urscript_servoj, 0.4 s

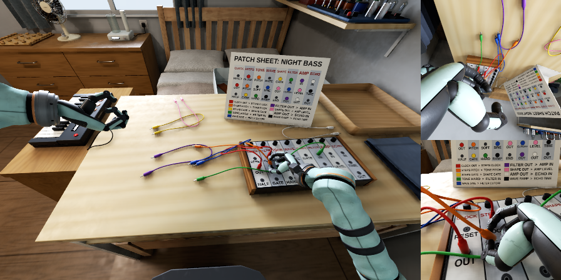R joints 6 31 0 132 53 -81 93, 462 -222 858, 29 65 -70, 88 -46 -6, 0, tips 11 30 89, 20 47 92, 6 38 52. L joints 37 72 -3 122 -92 66 9, 500 194 1093, 78 -62 2, 37 50 78, 12, tips 15 -22 90, 14 -57 92, 6 -37 62. Torso joints 199. Base. Head -3 38. Camera 172 -4 1318, 67 -4 -74, -5 -100 1
servoj([0.1117, 0.5464, 0.0011, 2.3118, 0.9204, -1.4130, 1.6229]) # right
rq_move(255) # right
set_thumb([0.011, 0.030, 0.089]) # right
set_index([0.020, 0.047, 0.092]) # right
set_middle([0.006, 0.038, 0.052]) # right
servoj([0.6454, 1.2519, -0.0500, 2.1262, -1.6054, 1.1544, 0.1488]) # left
rq_move(216) # left
set_thumb([0.015, -0.022, 0.090]) # left
set_index([0.014, -0.057, 0.092]) # left
set_middle([0.006, -0.037, 0.062]) # left
set_torso([0.199])
set_base([0.000, 0.000, 0.0000])
set_head([-0.0466, 0.6554])

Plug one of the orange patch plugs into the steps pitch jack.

servoj([0.1083, 0.5425, -0.0026, 2.3028, 0.9116, -1.3988, 1.6127]) # right
set_thumb([0.014, 0.038, 0.086]) # right
set_index([0.017, 0.036, 0.085]) # right
set_middle([0.006, 0.037, 0.053]) # right
servoj([0.6474, 1.2516, -0.0521, 2.1263, -1.6067, 1.1543, 0.1503]) # left
rq_move(217) # left
set_thumb([0.015, -0.022, 0.091]) # left
set_index([0.015, -0.058, 0.091]) # left
set_middle([0.006, -0.037, 0.061]) # left
set_base([0.000, 0.000, 0.0003])
set_head([-0.0449, 0.6553])
